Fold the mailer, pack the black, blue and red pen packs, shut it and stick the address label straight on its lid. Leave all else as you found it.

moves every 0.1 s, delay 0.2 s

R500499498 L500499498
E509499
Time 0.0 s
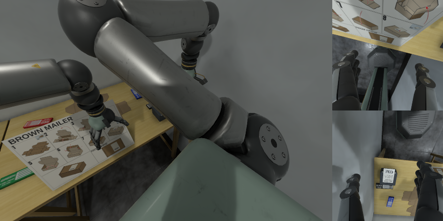C547 R523590361499600500429500430126t500425645i523574647m500574647r477574647e470511309 L436611319500600500570500571126t500576645i523426647m500426647r477426647e407517254 E455547

E530496
E562492
E595487
E622484
E640482
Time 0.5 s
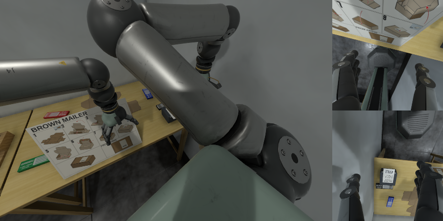C546 R543590355499600500419500442126t500425645i523574647m500574647r477574647e482512313 L451612328500600500581500559126t500576645i523426647m500426647r477426647e412517268 E464546

E646481
E640482
E623484
E595487
R499499499 E559492
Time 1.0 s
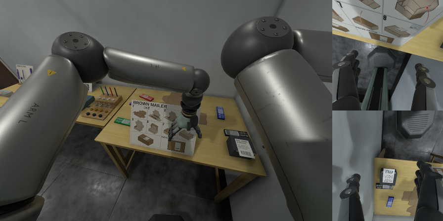C541 R611592300500600500400500505126t500425645i523574647m500574647r477574647e537513304 L522614335500600500600500496126t500576645i523426647m500426647r477426647e454519314 E502541

hold
hold
hold
hold
hold
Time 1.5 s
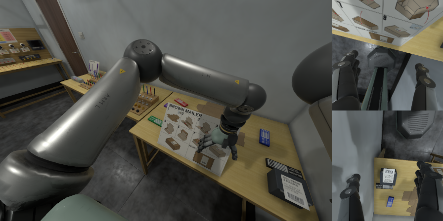C538 R628593258500600501408500538126t500425645i523574647m500574647r477574647e560514287 L556614321500600500593500463126t500576645i523426647m500426647r477426647e485520323 E522538

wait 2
R499496499 L499496499
R499490499e500492500 L499490499e501492500
R498482499e500484501 L499483499e501484500
R498476499e500479500 L499477499e501479500
R498474499e499478499 L498474499e500478500
R499476500e500479500 L498476500e500479500
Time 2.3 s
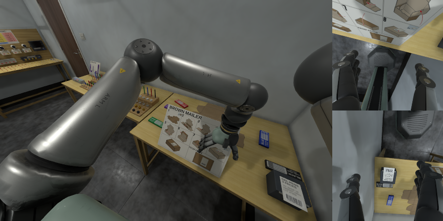C538 R628592257500600501408500538126t500425645i523574647m500574647r477574647e560514286 L556614321500600500593500463126t500576645i523426647m500426647r477426647e485519323 E522538

R499477500e500479500 L498477500e500479500
R499479499e500481501 L499479499e501481500
R498480499e500482501 L499480499e501482500
R498480499e500481501 L499480499e501482500
R498479499e500481501 L499480499e501481500
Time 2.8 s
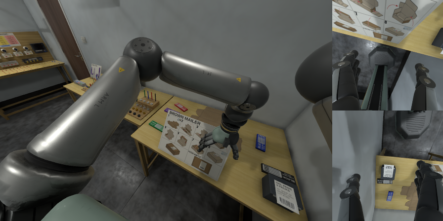C538 R628591257500600500408500538126t500425645i523574647m500574647r477574647e560514286 L556613321500600500593500463126t500576645i523426647m500426647r477426647e485520323 E522538

R499479499e501481501 L498480499e501481500
R499481499e501482501 L498481499e501482501
R498486499e501484502 L499485500e502485502
R498492499 Le502492501
hold
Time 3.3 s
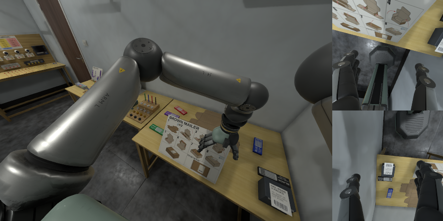C538 R628592257500600501408500538126t500425645i523574647m500574647r477574647e560515286 L556613321500600500593500463126t500576645i523426647m500426647r477426647e485520323 E522538

L498499499
hold
hold
hold
B503502499
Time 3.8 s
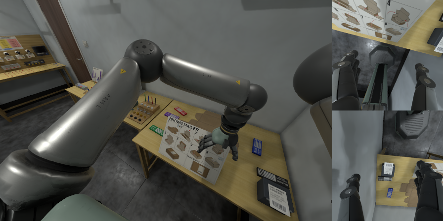C538 R628593257500600500408500538126t500425645i523574647m500574647r477574647e560514287 L556615321500600500593500463126t500576645i523426647m500426647r477426647e485520323 E522538

B509505496
B516508492
B523512489
R499500503 B530516487
B536520484
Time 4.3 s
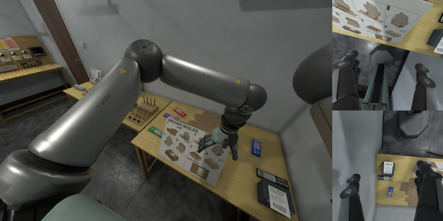C538 R628592258500600501408500538126t500425645i523574647m500574647r477574647e560514288 L556614322500600500593500462126t500576645i523426647m500426647r477426647e485520325 E522538

B540522481
L498499499 B545524478
B549525477
B551527477
B553528476
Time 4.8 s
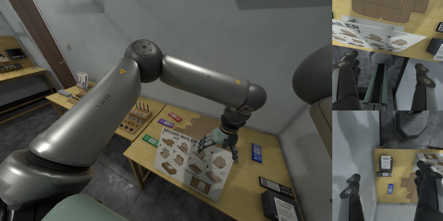C538 R628592258500600501408500538126t500425645i523574647m500574647r477574647e560514285 L556614321500600500593500463126t500576645i523426647m500426647r477426647e485520321 E522538

B555529475
B555528474
B553528475
B550527477
B547525478
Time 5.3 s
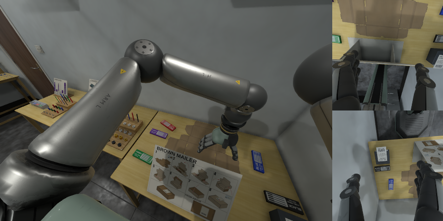C538 R628592257500600500408500538126t500425645i523574647m500574647r477574647e560514284 L556615321500600500593500463126t500576645i523426647m500426647r477426647e485520320 E522538

B543523480
B538520482
B532517485
B526514488
B519510491
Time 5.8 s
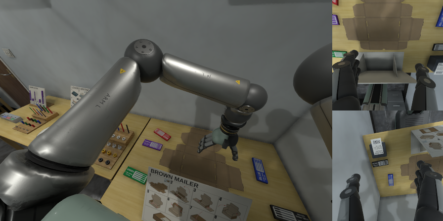C538 R628592257500600500408500538126t500425645i523574647m500574647r477574647e560514284 L556615321500600500593500463126t500576645i523426647m500426647r477426647e485520320 E522538

B512507494
B505503498
hold
hold
hold
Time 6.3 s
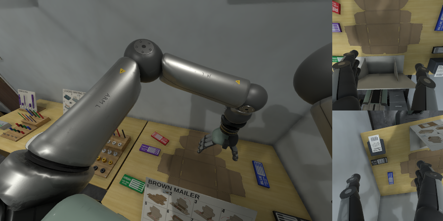C538 R628592257500600500408500538126t500425645i523574647m500574647r477574647e560514286 L556614320500600500593500463126t500576645i523426647m500426647r477426647e485519322 E522538

hold
hold
R498499500
hold
hold
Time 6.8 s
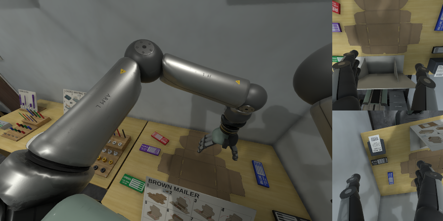C538 R628593258500600500408500538126t500425645i523574647m500574647r477574647e560514287 L556615321500600500593500463126t500576645i523426647m500426647r477426647e485520323 E522538

E499501
E484511
E456531
E425551
E408563
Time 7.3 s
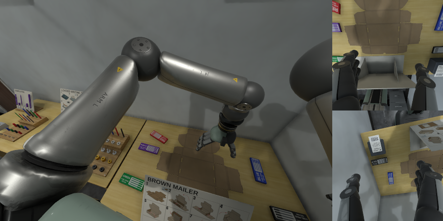C540 R627592262500600501406500535126t500425645i523574647m500574647r477574647e558514289 L553614323500600500594500466126t500576645i523426647m500426647r477426647e482519323 E520539

E411561
E436544
hold
hold
hold
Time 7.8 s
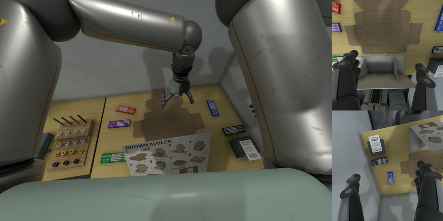C556 R603587314500600500400500494126t500425645i523574647m500574647r477574647e529508311 L510609340500600500600500507126t500576645i523426647m500426647r477426647e445514311 E496556

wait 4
Li500497499r500497499
Li500489495r500489495
Li500480489r500480489
Li500481489r500481489
Li500484489r500484489
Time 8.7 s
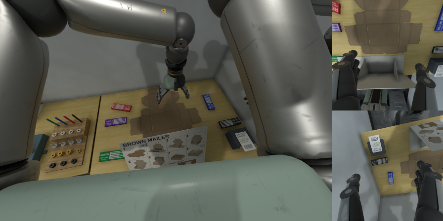C557 R600586318500600500400500491126t500425645i523574647m500574647r477574647e527508312 L507608341500600500600500510126t500576645i523422645m500426647r477422645e443513310 E494557

Li500489491r500489491
hold
hold
hold
Ri500503499r500503499
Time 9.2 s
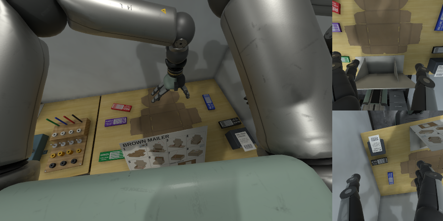C557 R600586318500600500400500491126t500425645i523574647m500574647r477574647e527508312 L507608341500600500600500510126t500576645i523399630m500426647r477399630e443513310 E494557

Ri500512495r500512495
Ri500518491r500518491
Ri500518490r500518490
Ri500518487r500518487
hold
hold
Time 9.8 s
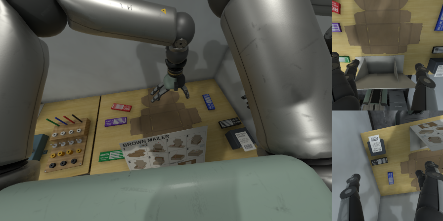C557 R600586318500600500400500491126t500425645i523588641m500574647r477588641e527508312 L507608341500600500600500510126t500576645i523398629m500426647r477398629e443513310 E494557

Ri500503497r500503497
Rt500501500 Lt500499500m500501500
Rm500499501 L496505498500491500500
Rt500506502i500499501m500490503r500499501 L493513498500478500500
Rt500502500i500501500m500498500r500501500 L491518498500471500500
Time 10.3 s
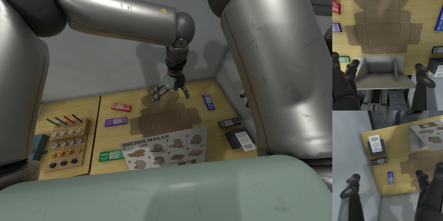C557 R600586318500600500400500491126t500425645i523602630m500574647r477602630e527508312 L507608341500600500600500510126t500575645i523398629m500426647r477398629e443513310 E494557

Rt500504500m500498499 L491518497500470500500m500501500
Rt500503499m500500498 L491518497500470500500t500498501i500500501m500504502r500500501e494510504
Rt500503499m500498499 L490519497501469500500t500500499m500501500e495506502
Rt500503499m500497499 L491518497501470500500t500499500m500502500
Rt500504500m500496500 L491518496500469500500t500495502i500503502m500509502r500503502
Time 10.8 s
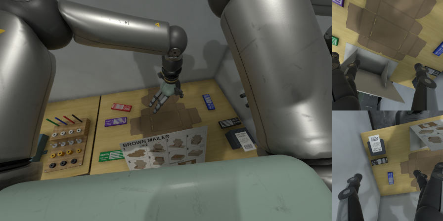C557 R600586318500600500400500491121t500430646i523602630m500569647r477602630e527508312 L503618340500600500582500557126t500574645i523397629m500428647r477397629e439521313 E494557

Rt500504500m500496500 L491518497500469500500t500498500i500500499m500500499r500500499
Rm500495500 L490519498500469500500t500496501i500500499m500504501r500500499
Rt500503500m500495500 L491518498500470500500t500502499i500498498m500496498r500498498
Rt500503500m500495500 L491518497500470500500t500501500m500499500e494515503
Rt500506500m500495500 L491518496500470500500t500497501i500500501m500506501r500500501e495512502
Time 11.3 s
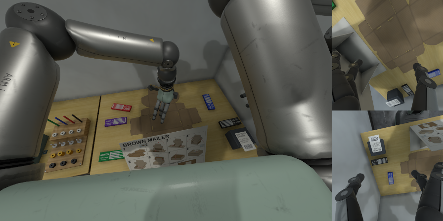C557 R600586318500600500400500491110t500435645i523601631m500563647r477601631e527508312 L499628339500600500538500593120t500571646i523399630m500433648r477399630e435529315 E494557

Rt500503500m500495500 L491518497500469500500t500499499i500499500m500500499r500499500
Rt500505500m500495500 L491518497500470500500t500498500i500500501m500502500r500500501
Rt500503500m500495500 L490518498501469500500t500502499m500497499
Rt500505500m500495500 L491518497500470500500t500501500m500499500
Rt500508500m500495500 L491518497500470500500t500496501i500501501m500506501r500501501
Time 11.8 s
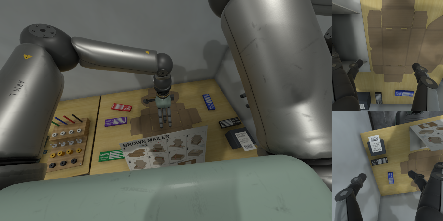C557 R600586318500600500400500491097t500440645i523601631m500555647r477601631e527508312 L494638339500600500481500598117t500569646i523397629m500434647r477397629e430538317 E494557

Rt500509500m500495500 L491518497500470501500t500498499i500500499m500500499r500500499
Rt500502500i500501499m500493500r500501499 L491518497500470500500t500496501i500501500m500504501r500501500e496507500
Rt500509500i500499501m500481499r500499501 L492518498500470500500t500501499i500499499m500497499r500499499e498505500
Rt500498499i500502498m500499500r500502498 L491518498500469500500t500501500m500499500e495511500
Rt500501500i500502498m500500499r500502498 L491519497500469500500t500496501i500501501m500506501r500501501e493518499
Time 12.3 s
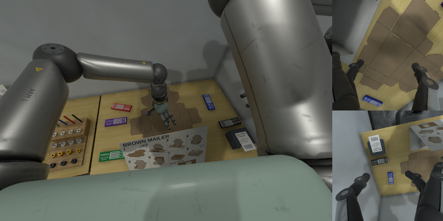C557 R600586318500600500400500491081t500449645i523601631m500547647r477601631e527508312 L490649338500600500430500572114t500568646i523399630m500436647r477399630e427547317 E494557

Rt500502499m500502495 L491517498501470500500t500498499i500500501m500500499r500500501
Rt500507497m500497493 L491518497501470500500t500497500m500502500
Rt500508496m500496493 L491519497500469500500t500501499m500497499
Rt500507494m500496493 L491518497500470500500t500501500m500499500
Rt500506493m500497494 L492517497500471500500t500496501i500501500m500507501r500501500
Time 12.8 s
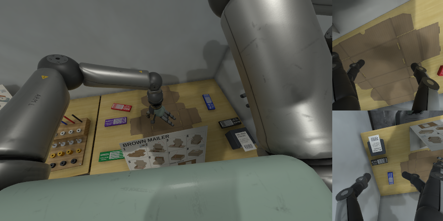C557 R600586318500600500400500491070t500452644i523600631m500540642r477600631e527508312 L485659337500600500402500521110t500565646i523397629m500438647r477397629e423555316 E494557

Rt500505493m500496494 L494512498500479500500t500498500i500499499m500500499r500499499
Rt500503494 L497505499500491500500t500496500i500499499m500505500r500499499
Rt500502496 L499500499t500501499m500497499
Rt500502496 Lt500501499i500496496r500496496
Rt500503497m500499499
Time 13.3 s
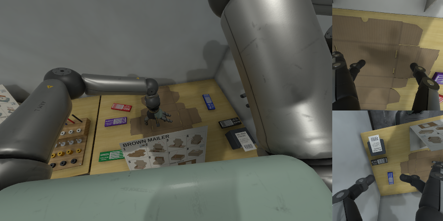C557 R600586318500600500400500491053t500463635i523600631m500533633r477600631e527508312 L481667336500600499402500479106t500563646i523401632m500440647r477401632e420563315 E494557

Rt500502502i500501499m500493497r500501499 Lm500498500
Rt500499501i500502498m500499499r500502498
Rt500503498m500499500
Rt500505497i500502498m500493498r500502498
Rt500500499m500501500
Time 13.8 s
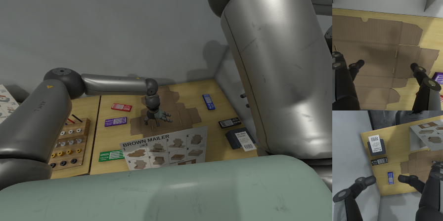C557 R600586318500600500400500491046t500466632i523600632m500529630r477600632e527508312 L481667336500600499402500479109t500564645i523400632m500437647r477400632e420563315 E494557

Rt500501499i500503497m500502500r500503497
hold
Ri500503498r500503498
hold
Ri500504496r500504496
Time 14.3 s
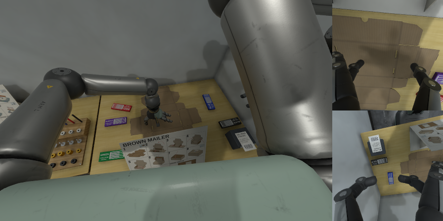C557 R600586318500600500400500491044t500468629i523599633m500530630r477599633e527508312 L481667336500600499402500479109t500564645i523400632m500437647r477400632e420563315 E494557

hold
Ri500502498r500502498
R499499498 L500498498
hold
R499498498
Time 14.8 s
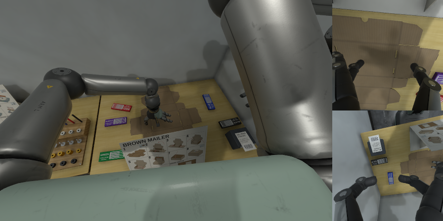C557 R600586318500600500400500491044t500468629i523602629m500530630r477602629e527508312 L481667336500600499402500479109t500564645i523400632m500437647r477400632e420563315 E494557

hold
hold
R501500498
R506500492498501498500
R518500480492504495500
R531499464486508491500
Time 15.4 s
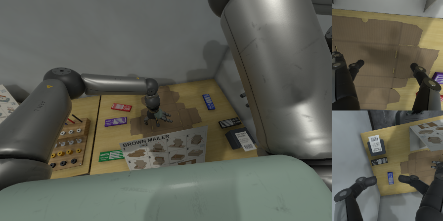C557 R600586317500600500400500491044t500468629i523603629m500530630r477603629e527508312 L482666336500600499402500479109t500564645i523400632m500437647r477400632e420563315 E494557

R541495448481512488500e512526518
R546486435475516485500e515534521
R544474426471518483500e516539521
R536462423470520482500e516544520
R522453429471522482500e516544516
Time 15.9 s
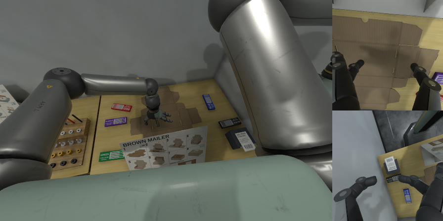C557 R618583295514595471402517507044t500468629i523603629m500530630r477603629e532518319 L482667336500600499402500479109t500564645i523400632m500437647r477400632e420563315 E494557

R510448439473522483500e515544514
R500449452476519485500
R494457466481516487500
R492469479487512490500
R494482489492507495500
